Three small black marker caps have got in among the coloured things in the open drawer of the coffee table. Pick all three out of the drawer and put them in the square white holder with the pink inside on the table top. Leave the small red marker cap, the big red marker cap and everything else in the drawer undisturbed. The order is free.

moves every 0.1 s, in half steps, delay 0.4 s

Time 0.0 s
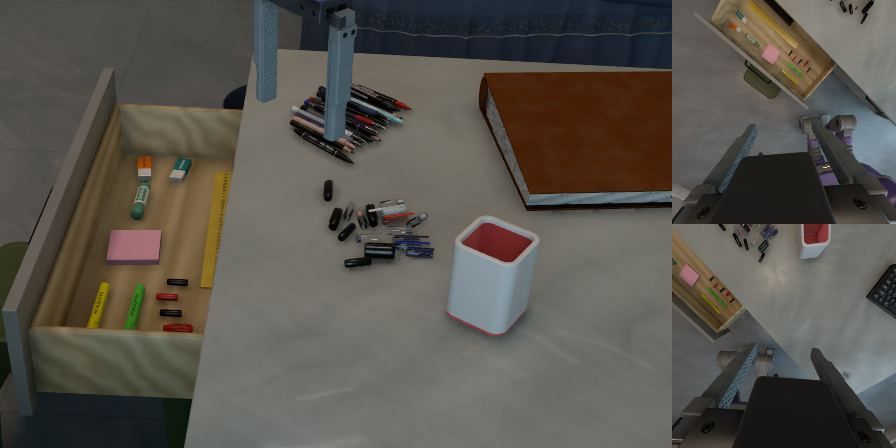C535 R498621468500600500570500429080e423544398 L413606538500600500570500429080e354541453

hold
R500506500 L500506500
R502520502e502518502 L502520502e502518500
R502534502e502534502 L502534502e504534501
R500538500e500540500 L500538500e502540498
R498526498e498526498 L498526498e500528498
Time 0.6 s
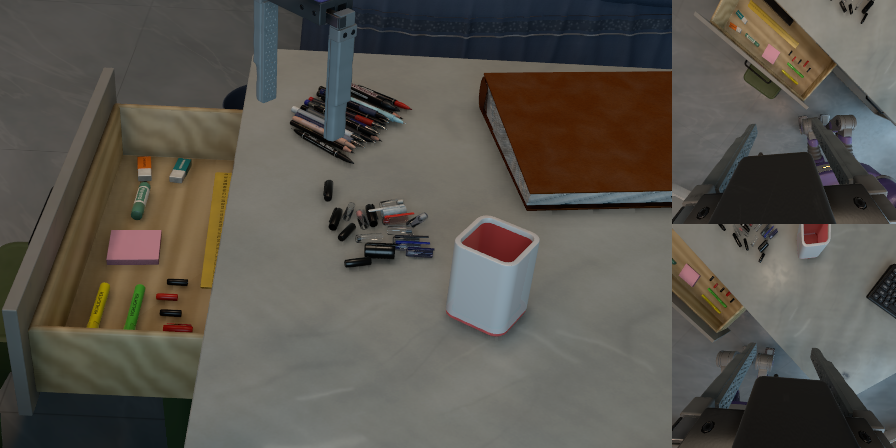C535 R498621468500600500570500429080e423544398 L413606538500600500570500429080e354541453

R498512498 L498512498
hold
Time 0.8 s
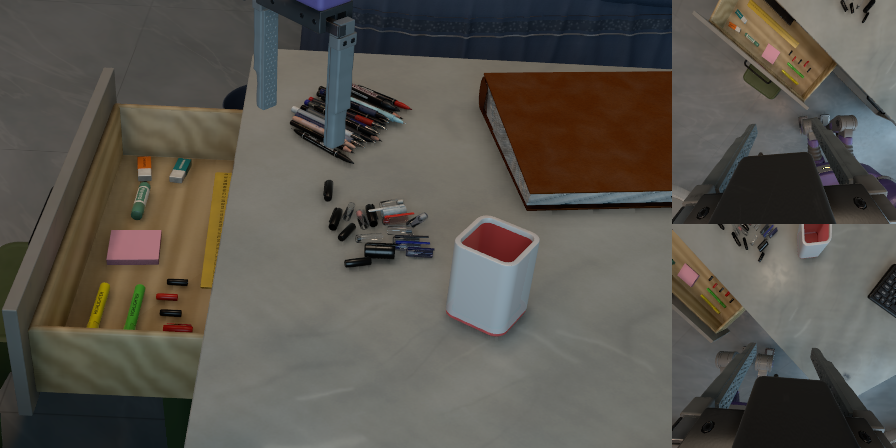C535 R498624468500600500570500429080e423545398 L413609538500600500570500429080e354542453

R500502500 L500502500
hold
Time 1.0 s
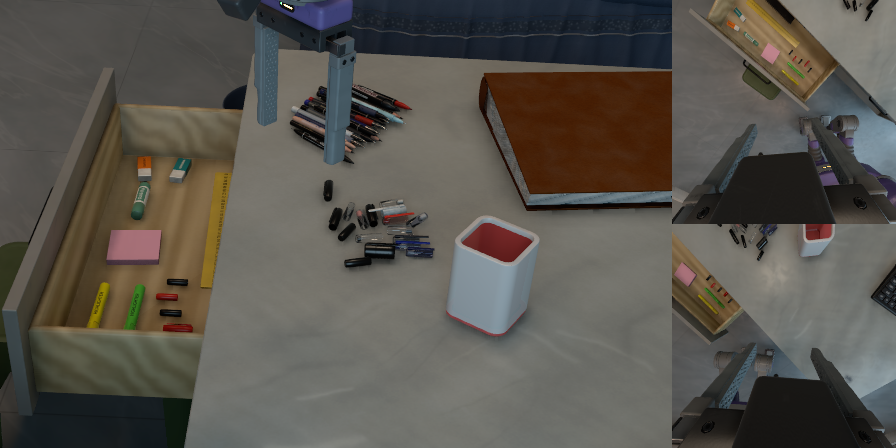C535 R498628468500600500570500429080e423549398 L413613538500600500570500429080e354547453

hold
R487516518500508500495
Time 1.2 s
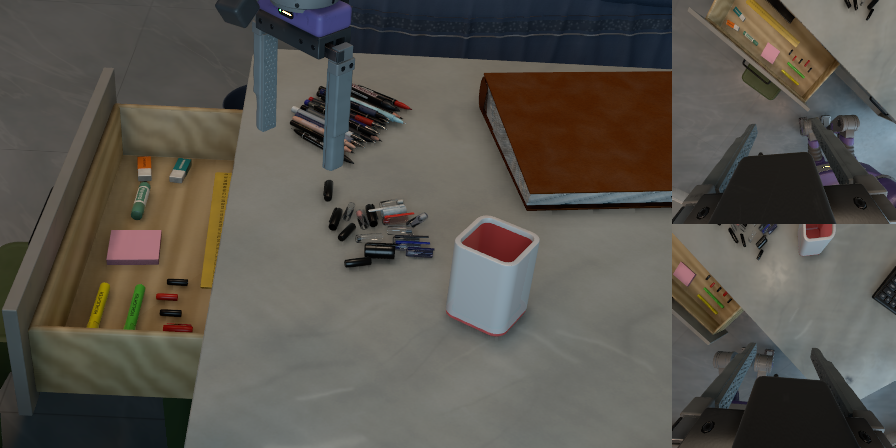C535 R498629468500600500570500429080e423551398 L413614538500600500570500429080e354548452

R471532539500516500488
R457548557500522500500
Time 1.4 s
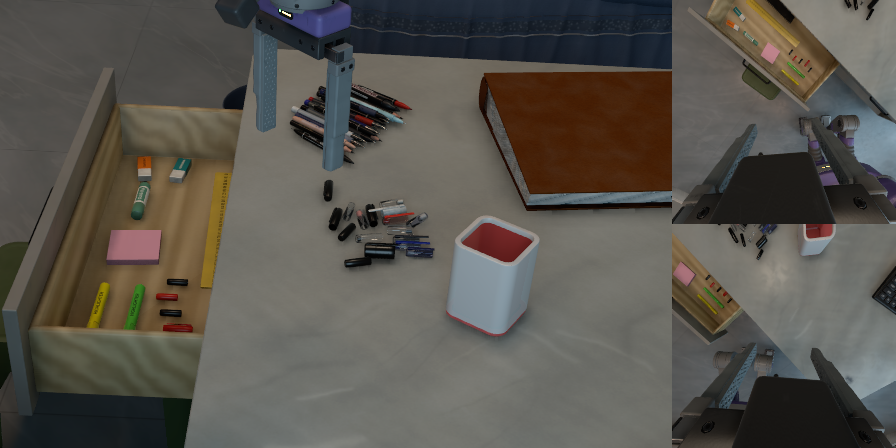C535 R498629468500600500570500429080e423551398 L413614538500600500570500429080e354548452

R449558568500526500488
R444562573500528500500
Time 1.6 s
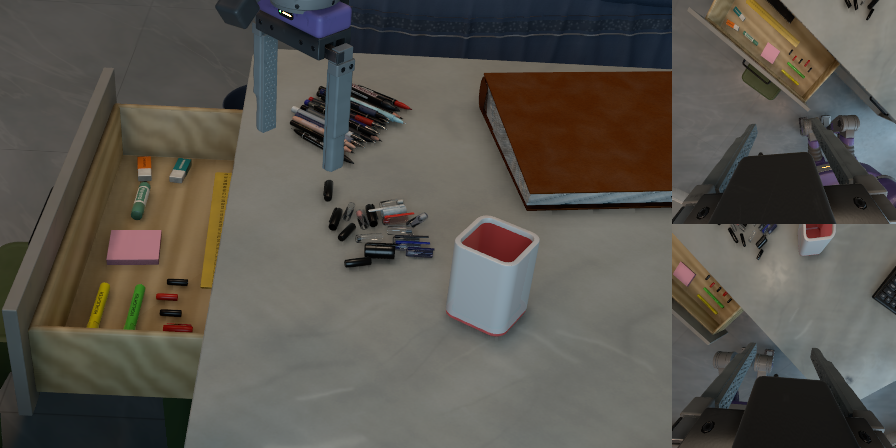C535 R498629468500600500570500428080e423551398 L413614538500600500570500429080e354548452

R444562575500530500492
R444562573500530500500
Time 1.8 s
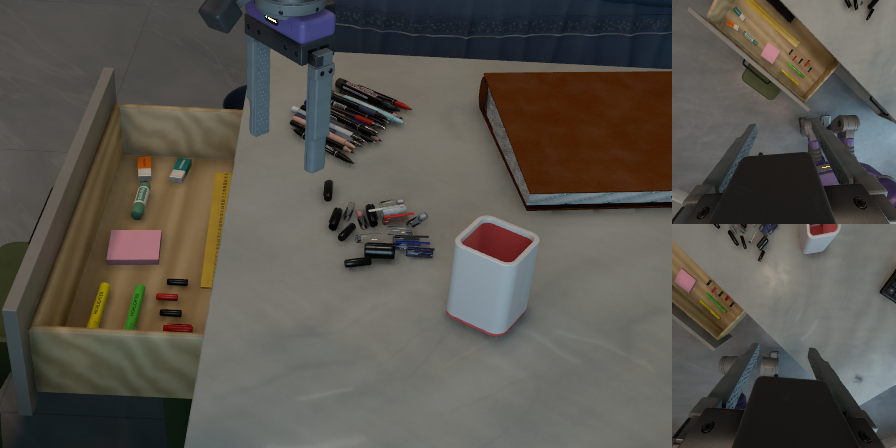C535 R494634473500600500565500424068e423551399 L413614538500600500570500429080e354548452

R446562574502530500492
R446562574502530502500
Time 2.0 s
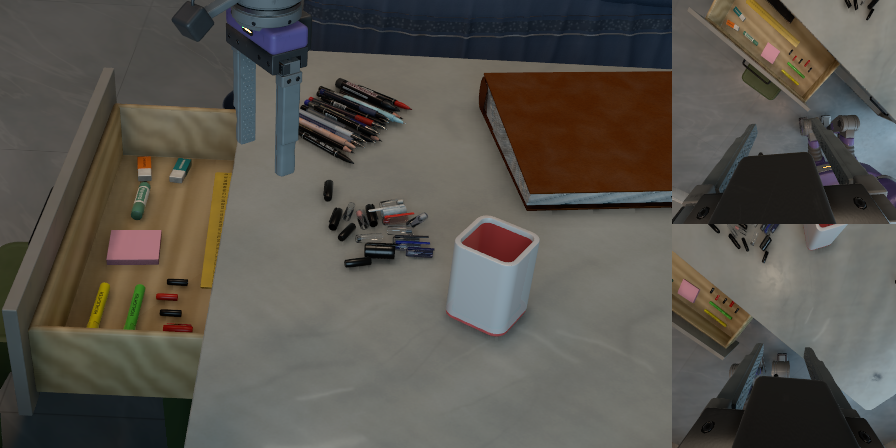C535 R488640480500600500557500418060e425552401 L413614538500600500570500429080e354548452

R444562573502528502493
R444562573500528500500
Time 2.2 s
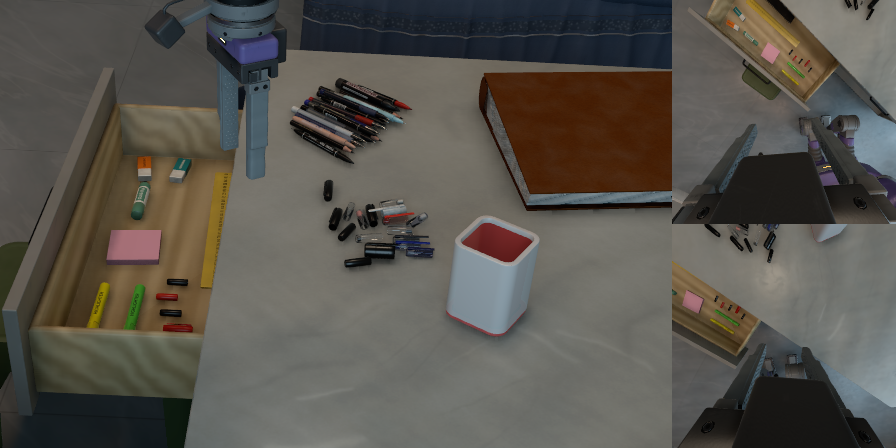C535 R482647488501600499547499412052e427553405 L413614538500600500570500429080e354548452

R446562574500530500493
R449566570500528500500
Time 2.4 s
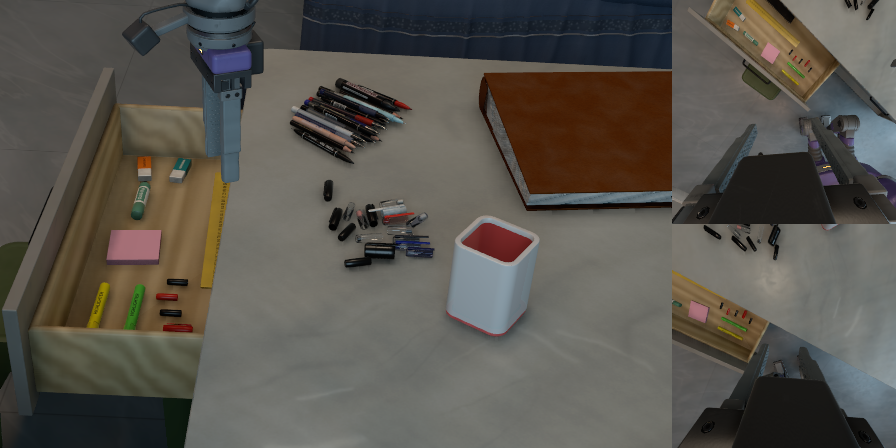C535 R476654496501600500537500407044e428555410 L413614538500600500570500429080e354548452

R452574564502526500500
R458584555502522500500
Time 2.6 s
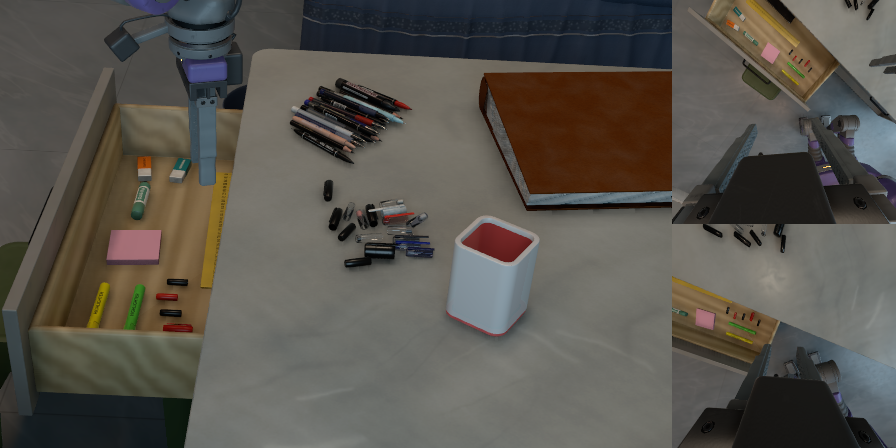C535 R470660504500600500527500404037e430558415 L413614538500600500570500429080e354548452

R465592547500518500500
R476600532500512502500
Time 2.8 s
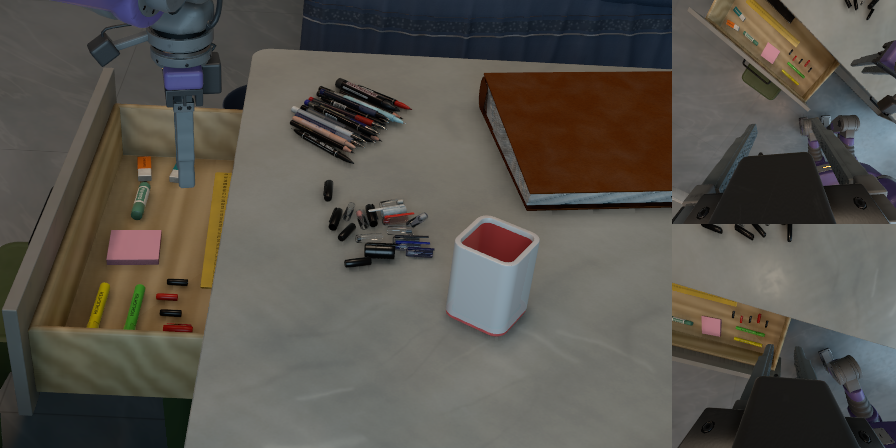C535 R465667512500600500516500401030e431562422 L413614538500600500570500429080e354548452

R484606521500508502493
R492608509
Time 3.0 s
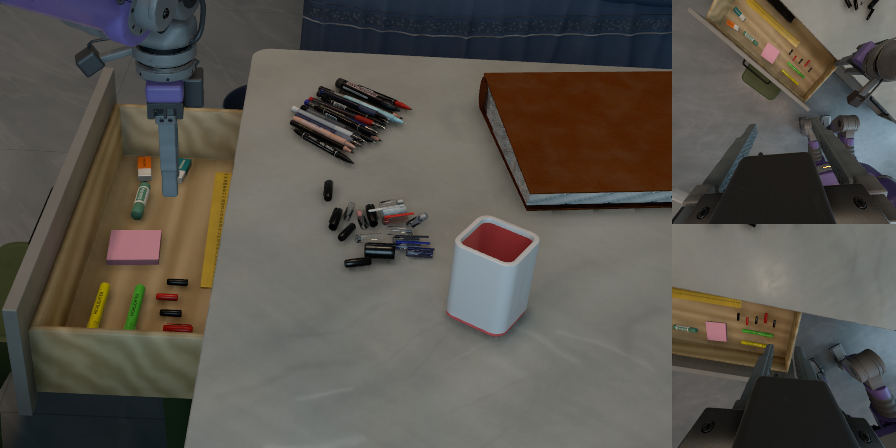C535 R459676518500600500507500400030e431566429 L413614538500600500570500429080e354548452

R497610504
R500610500
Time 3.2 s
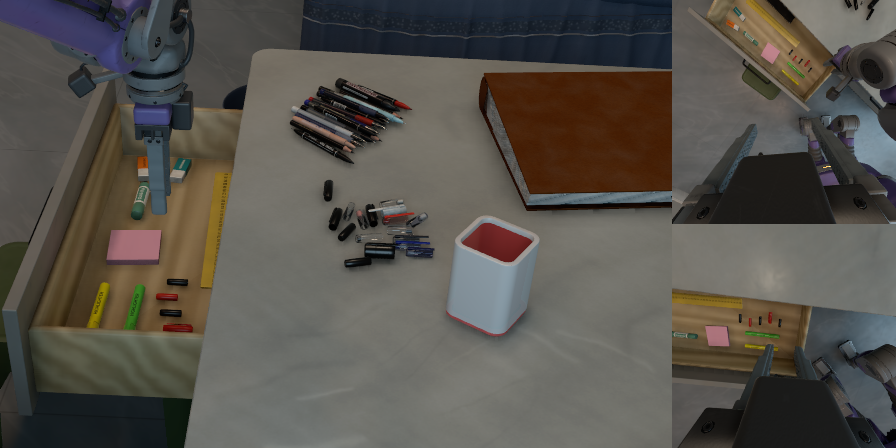C535 R456686523501600500501500400030e432571435 L413614538500600500570500429080e354548452

R500608500
R500598500
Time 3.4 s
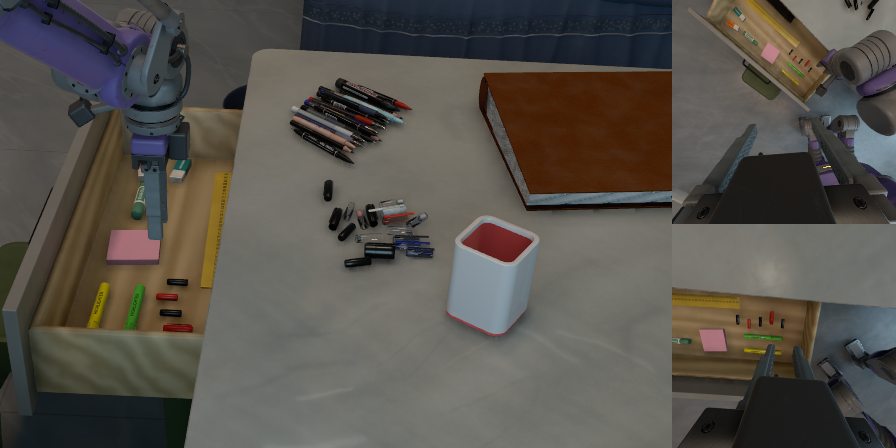C535 R455698525500600499499499400023e433578441 L413614538500600500570500429080e354548452

R502586500
R502564500
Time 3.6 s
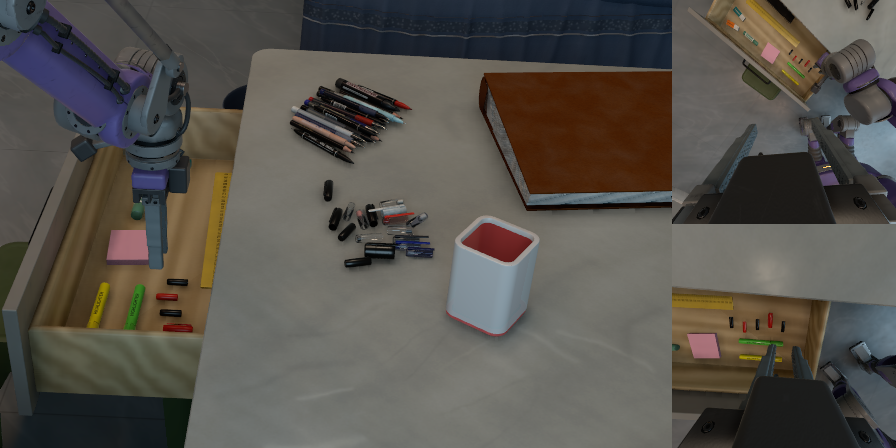C535 R454709525500600499498499400023e434584446 L413614538500600500570500429080e354548452

R500544500
R500522500
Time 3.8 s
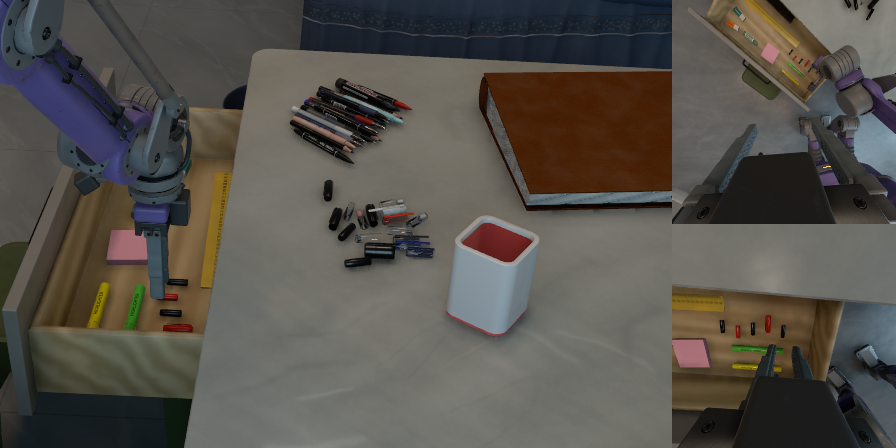C535 R454721525500600500499500400023e435591450 L413614538500600500570500429080e354548452

hold
hold
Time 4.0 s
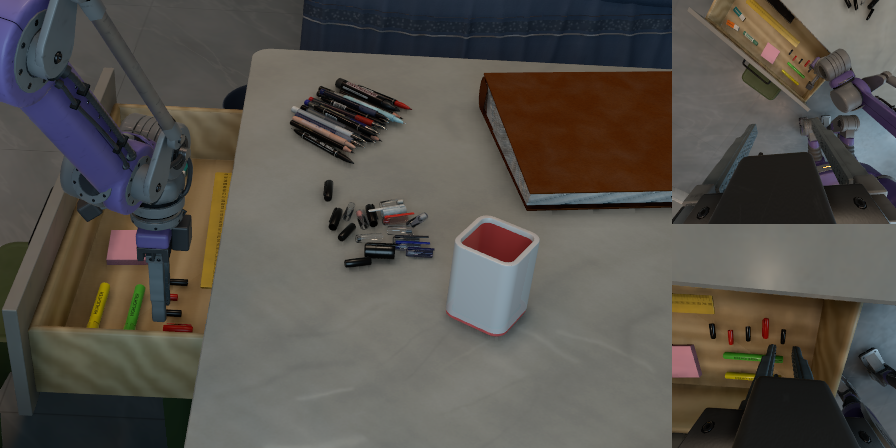C535 R455730525500600500499500400023e436598454 L413614538500600500570500429080e354548452

hold
R500512500
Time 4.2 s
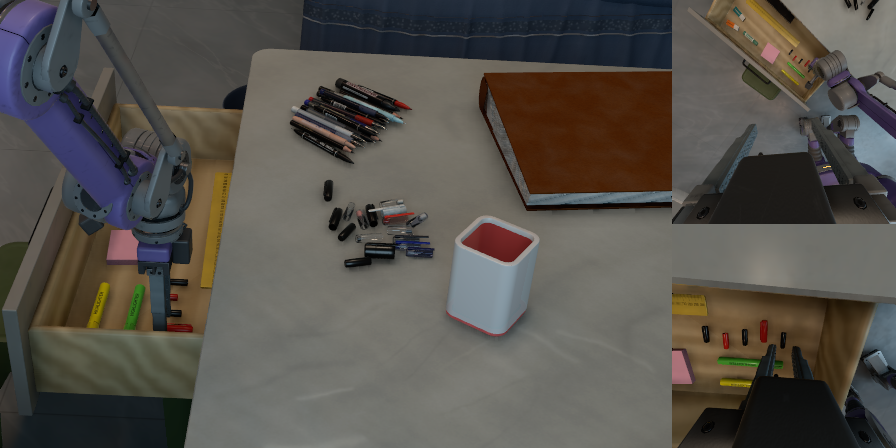C535 R454734525500600500499500400023e437602455 L413614538500600500570500429080e354548452

R500526500
R500532500
R498530500
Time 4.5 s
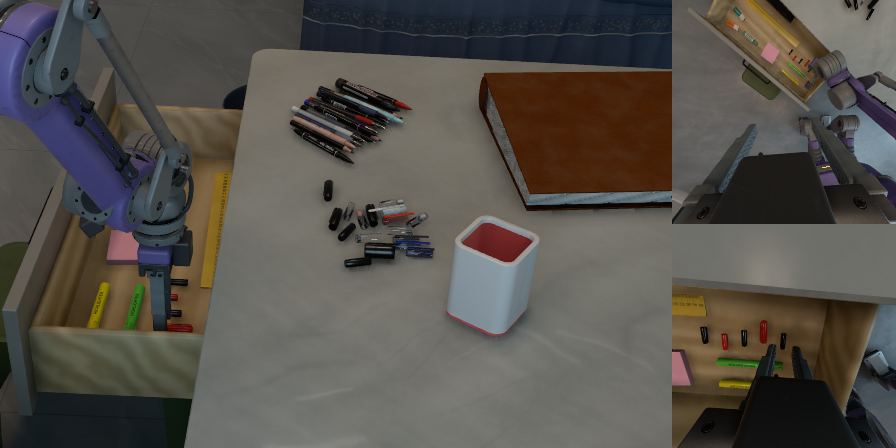C535 R455734525500600500499500400023e437602456 L413614538500600500570500429080e354548452

R498528500500498500500
R500524502
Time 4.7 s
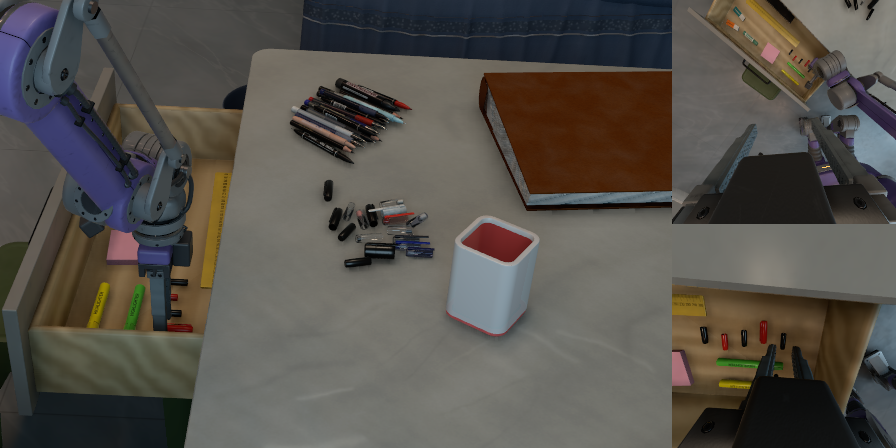C535 R455735525500600500499500400023e437603456 L413614538500600500570500429080e354548452

R500518502
R500510500
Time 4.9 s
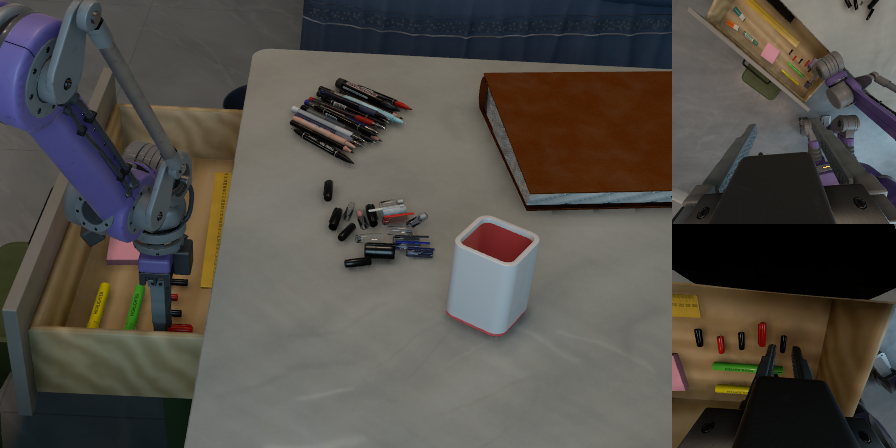C535 R455738525500600500499500400023e437606457 L413614538500600500570500429080e354548452

hold
R500502500
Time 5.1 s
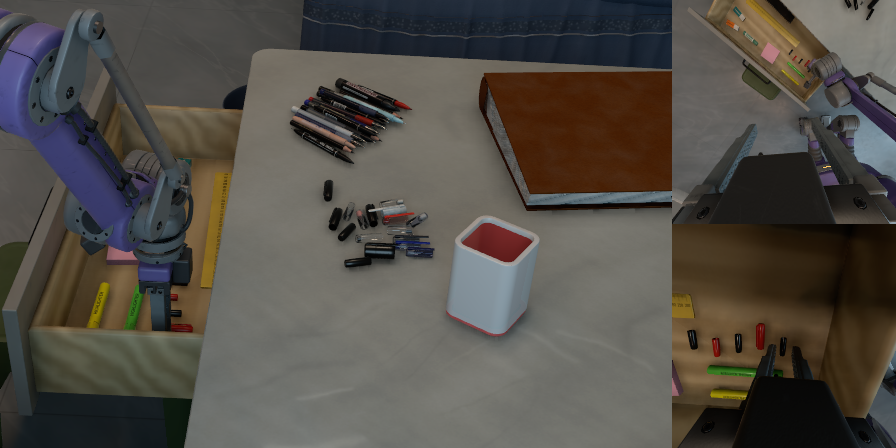C535 R454741525500600500499500400023e437608458 L413614538500600500570500429080e354548452

R500500500500500500485
R500500500
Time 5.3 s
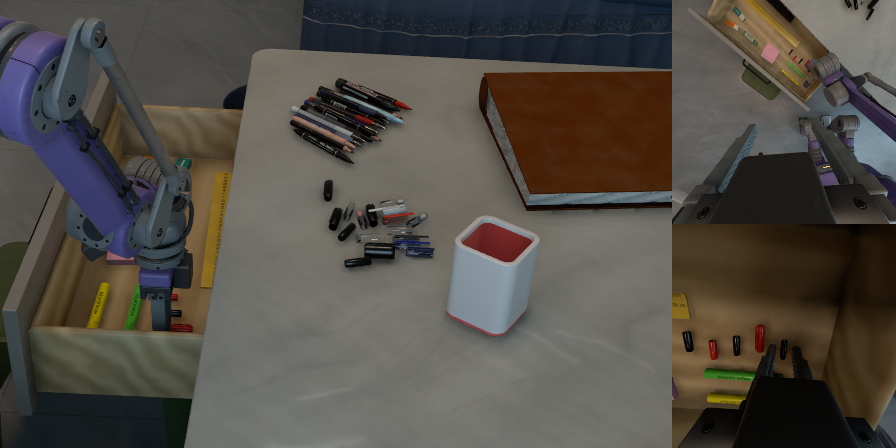C535 R454743525500600499499499400023e437610458 L413614538500600500570500429080e354548452

hold
hold
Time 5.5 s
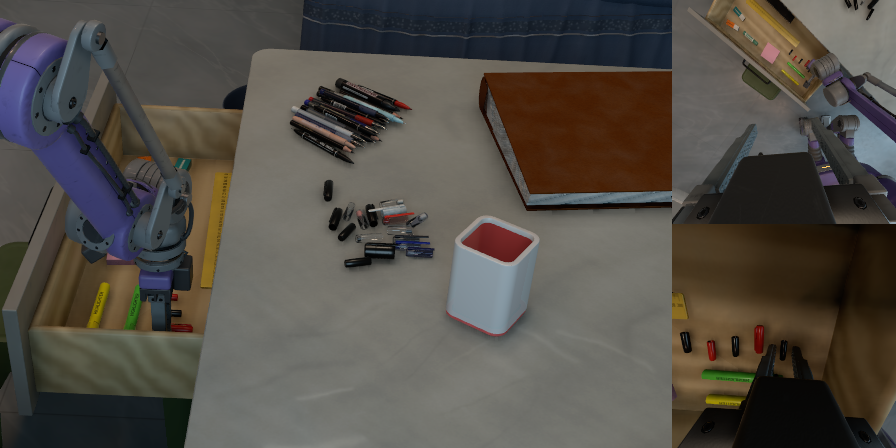C535 R454744525500600500499500400023e437611458 L413614538500600500570500429080e354548452

hold
hold
R500500500500500500497
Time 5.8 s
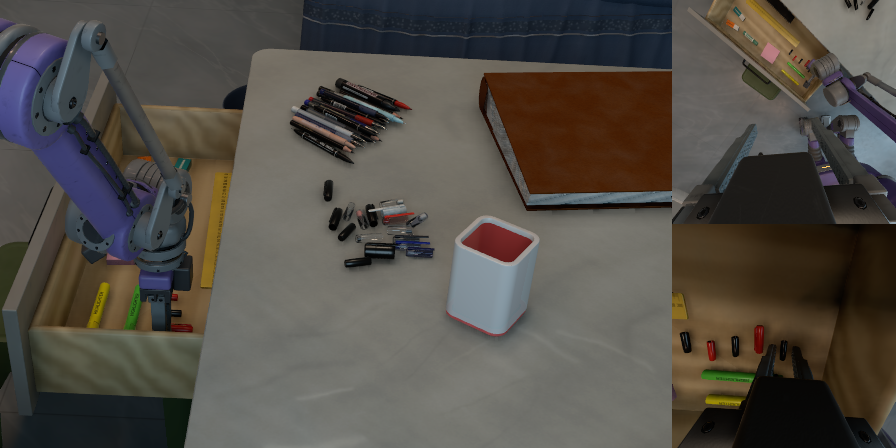C535 R454744525500600499499499400023e437611458 L413614538500600500570500429080e354548452

R500500500500500500504
hold
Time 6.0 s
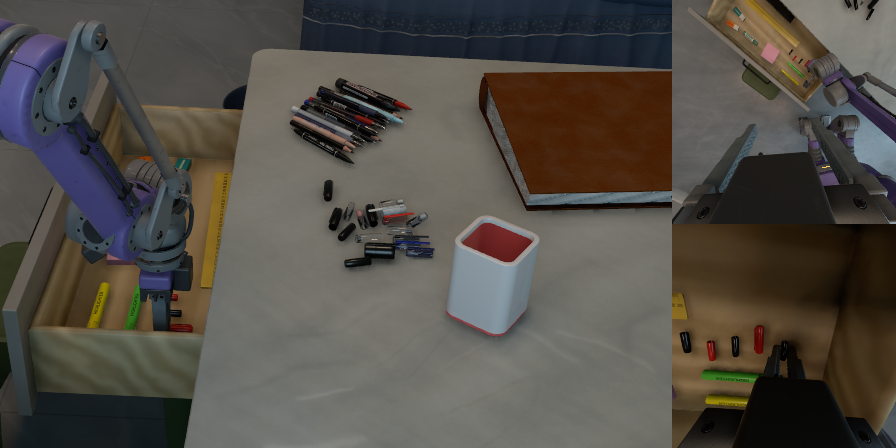C535 R454744525500600499499499400009e437611458 L413614538500600500570500429080e354548452

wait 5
R500472500
R500440500
R498412500
R500398500
R500390500
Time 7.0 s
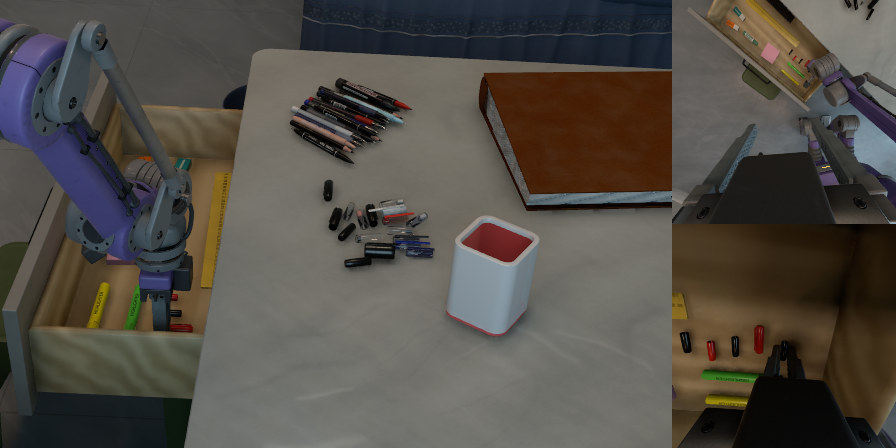C535 R454743525500600499499499400009e437611458 L413614538500600500570500429080e354548452

R500388500
R500388500
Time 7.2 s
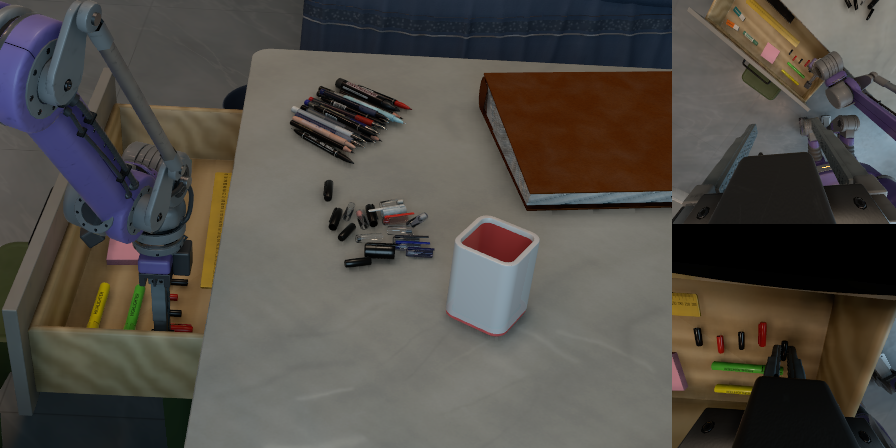C535 R454735525500600500500500400009e437606457 L413614538500600500570500429080e354548452

R502388500
R504390499
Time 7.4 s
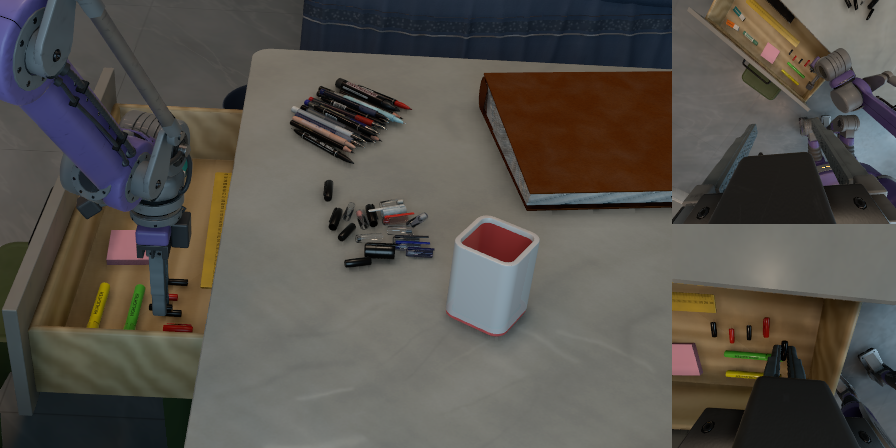C535 R454724525500600499499499400009e436597453 L413614538500600500570500429080e354548452

R513392498502498498500
R530396493
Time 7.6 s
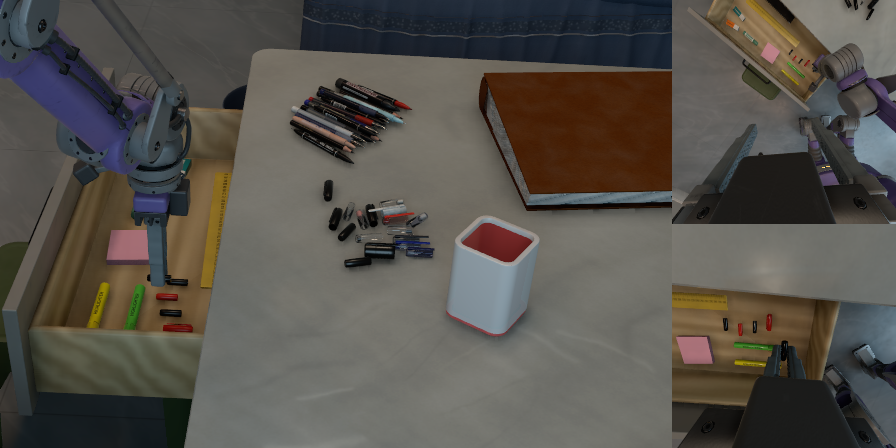C535 R454712525500600499499499400009e435589449 L413614538500600500570500429080e354548452

R549404488500496498500
R572424483500494498500
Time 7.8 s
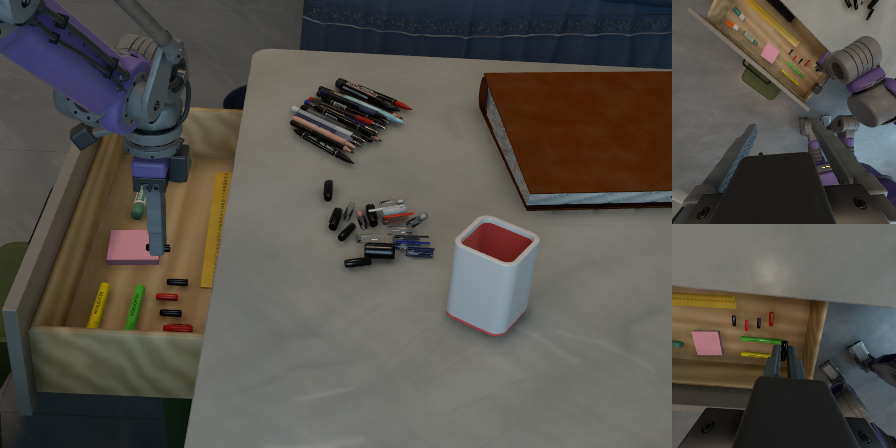C535 R455697525500600499499499400009e433579442 L413614538500600500570500429080e354548452

R589444477503492496500
R602466476503490496500
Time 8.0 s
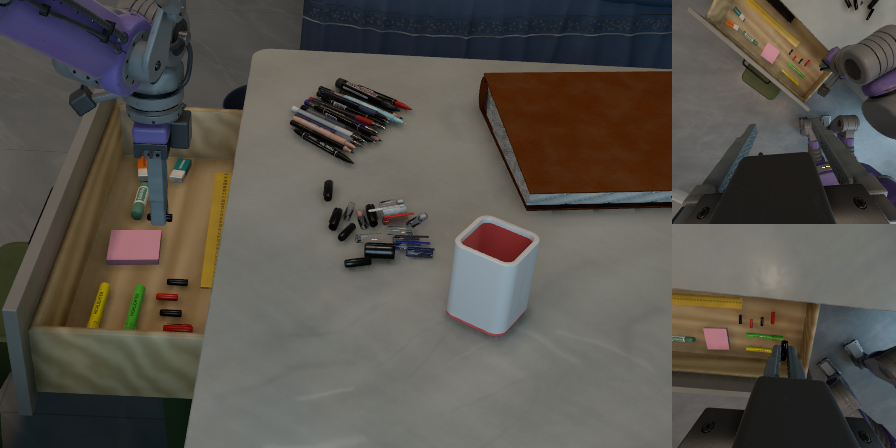C535 R456688525500600500500500400009e432576440 L413614538500600500570500429080e354548452

R606482474503490496500
R610492475503492496500
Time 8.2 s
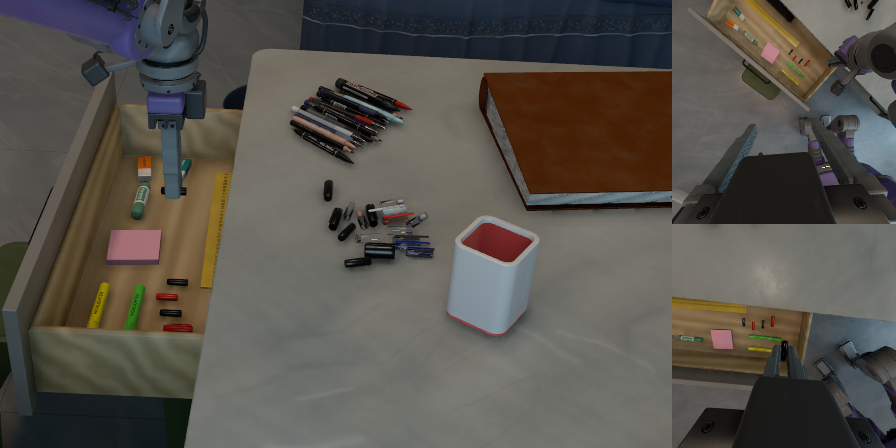C535 R462678523501600500502500400009e433572435 L413614538500600500570500429080e354548452

R611494473503492494500
R611494473503490494500
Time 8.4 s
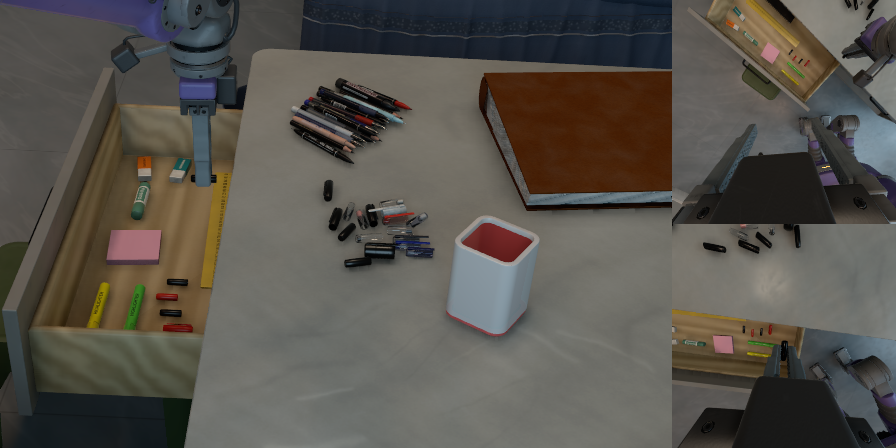C535 R472673521502600501505501400009e434570432 L413614538500600500570500429080e354548452

R609494473503490494500
R610496475503490496500
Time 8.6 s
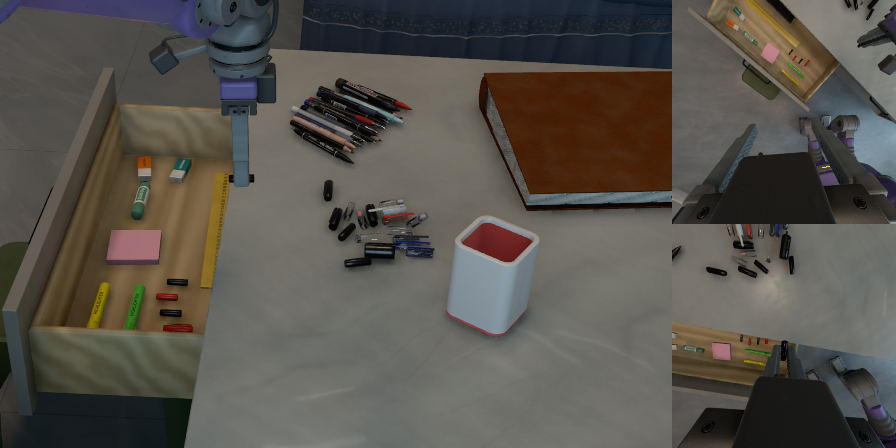C535 R484671518503600502509502400009e437570431 L413614538500600500570500429080e354548452

R610496475503490496500
R611496473503492494500
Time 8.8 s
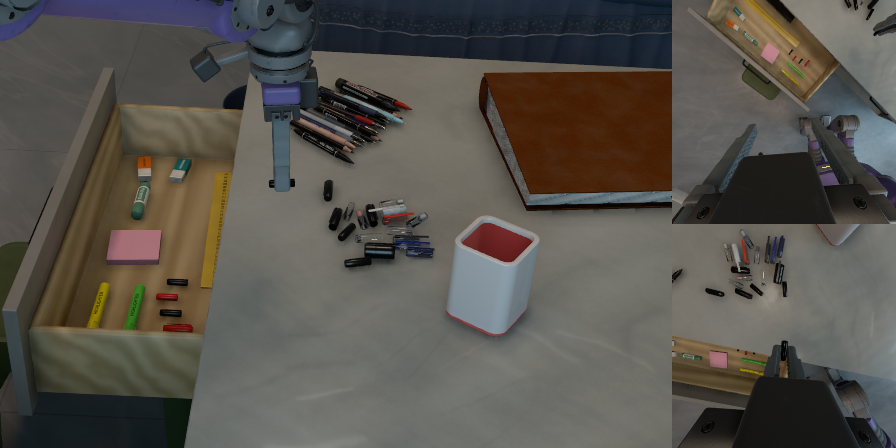C535 R496671515504600504512503401009e441572431 L413614538500600500570500429080e354548452

R609494473503492494500
R608494475503490496500
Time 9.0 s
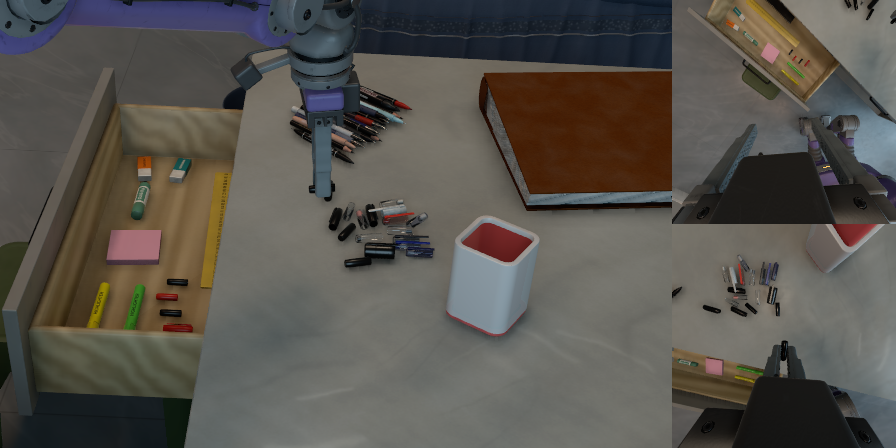C535 R511670512505600505517504401009e447576431 L413614538500600500570500429080e354548452

R606496474501490496500
R598496477503492494500
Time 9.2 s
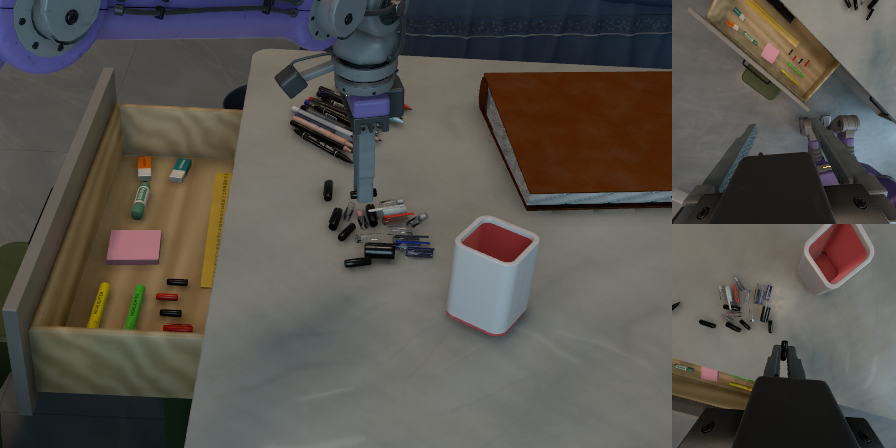C535 R520670510506600506519504402009e449578431 L413614538500600500570500429080e354548452

R587496479503494494500
R566496483501494496500
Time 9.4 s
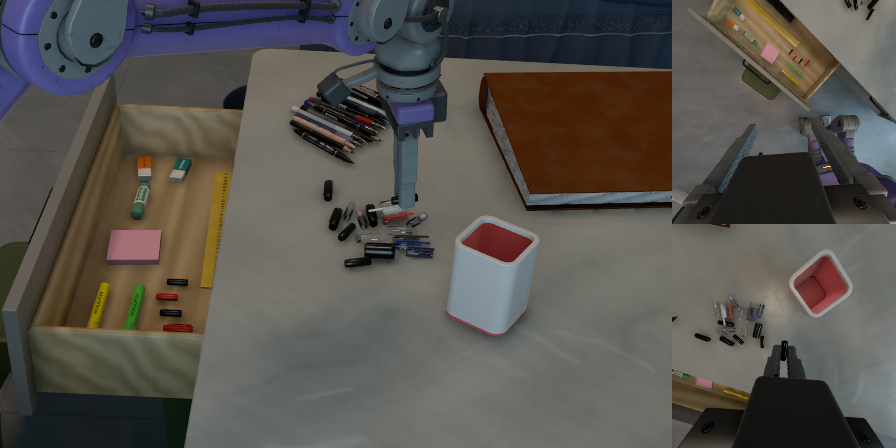C535 R534669507507599507524505403009e456585431 L413614538500600500570500429080e354548452

R545498490500496498500
R521500496
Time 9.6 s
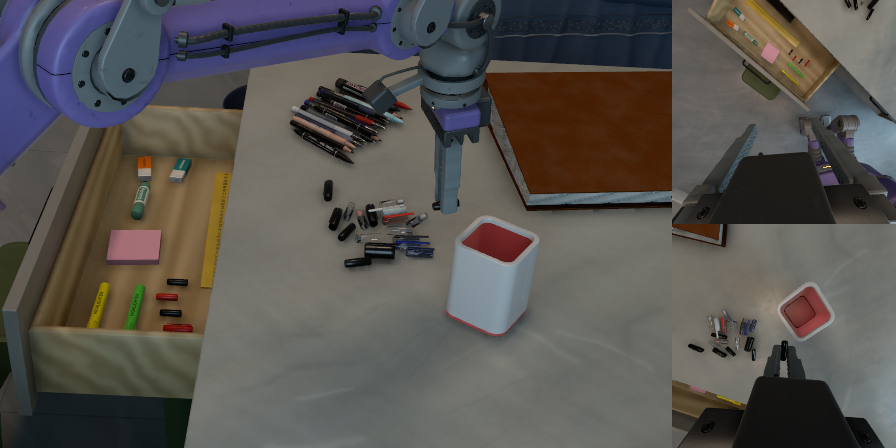C535 R545668504509599508527506404009e462591431 L413614538500600500570500429080e354548452

hold
R500500500
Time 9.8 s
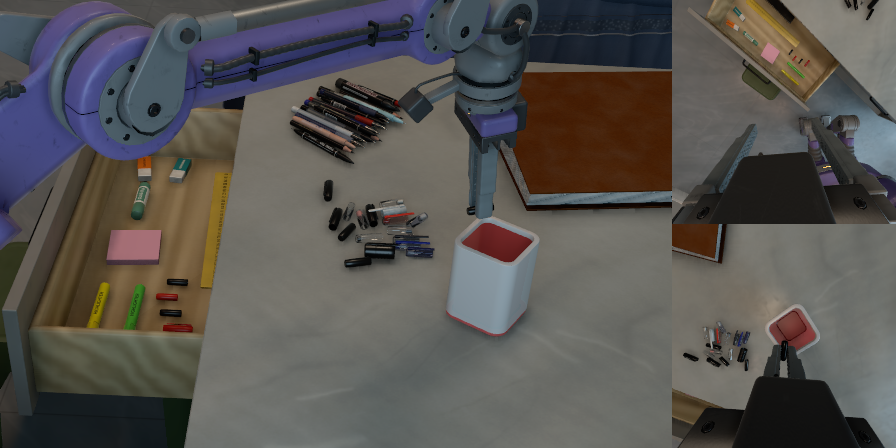C535 R551668503510599509528506404009e464595432 L413614538500600500570500429080e354548452

hold
R500504500
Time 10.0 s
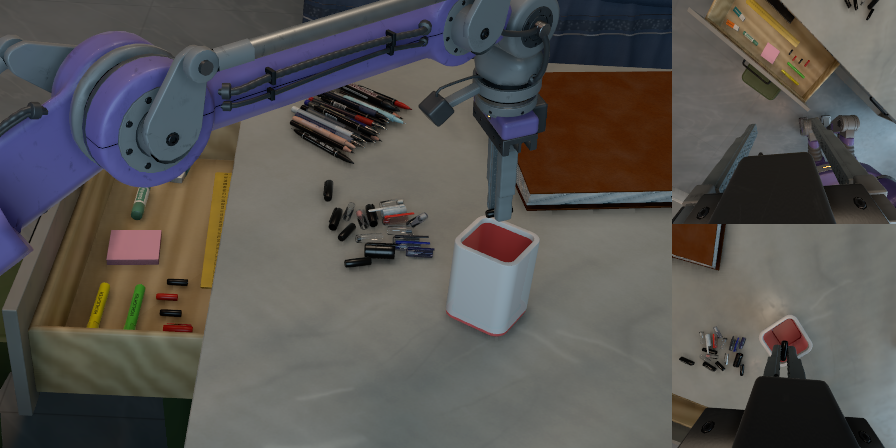C535 R555668502510599509530506405009e467601432 L413614538500600500570500429080e354548452

R502520500
R502538502
R502550502
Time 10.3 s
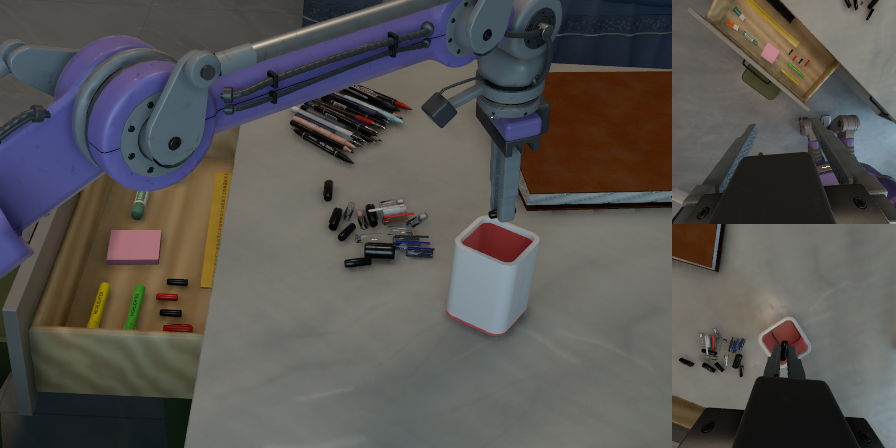C535 R555668502510599509530506405009e468602432 L413614538500600500570500429080e354548452

R502558502
R502560502
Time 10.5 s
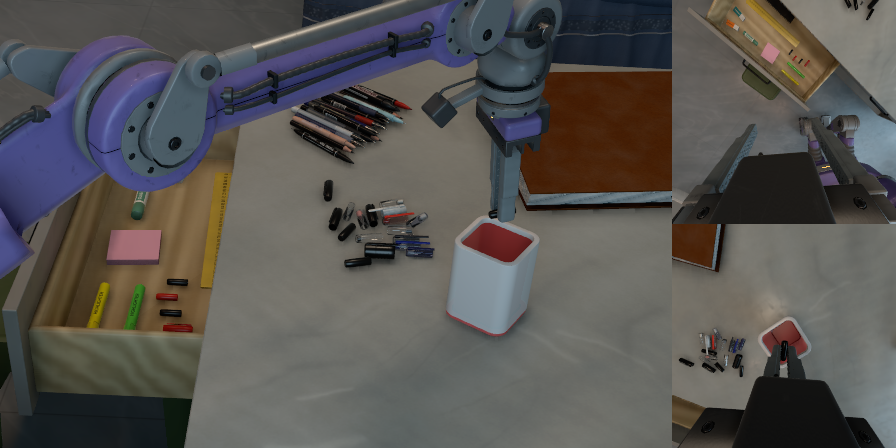C535 R555668502510599509530506405009e468602432 L413614538500600500570500429080e354548452

R502558502
R502550502
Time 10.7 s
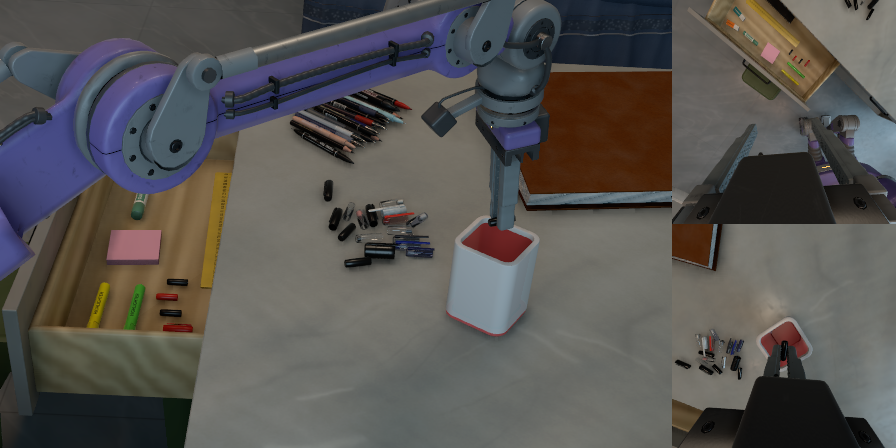C535 R555672502510599509530506405009e468603432 L413614538500600500570500429080e354548452

R502542502
R502530502
